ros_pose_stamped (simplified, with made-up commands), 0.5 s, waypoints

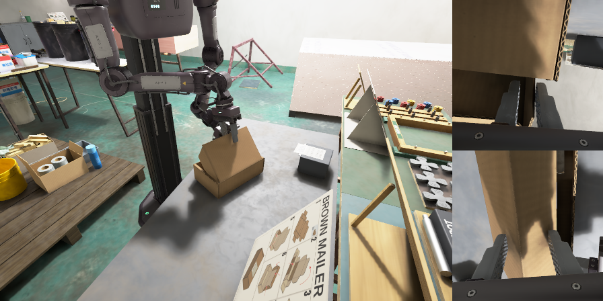R 428 30 158, 26 -2 -97, -96 6 -26, 47. L 421 110 98, 98 -2 -19, 1 100 -4, 18. Base. Camera 951 -504 605, -59 58 -56, 70 71 0
right_pose: {position: {x: 0.4284, y: 0.0301, z: 0.1578}, orientation: {x: -0.679, y: 0.723, z: -0.094, w: 0.089}}
right_gripper: {position: 0.0468}
left_pose: {position: {x: 0.4211, y: 0.1100, z: 0.0977}, orientation: {x: -0.011, y: 0.773, z: -0.019, w: 0.634}}
left_gripper: {position: 0.0176}
base: {forward: 0.0000, left: 0.0000, turn_left: 0.000}

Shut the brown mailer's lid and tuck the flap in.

right_pose: {position: {x: 0.4286, y: 0.0293, z: 0.1561}, orientation: {x: -0.678, y: 0.723, z: -0.096, w: 0.090}}
right_gripper: {position: 0.0460}
left_pose: {position: {x: 0.3579, y: 0.1691, z: 0.1148}, orientation: {x: 0.023, y: 0.842, z: -0.018, w: 0.538}}
base: {forward: 0.0001, left: 0.0001, turn_left: 0.000}
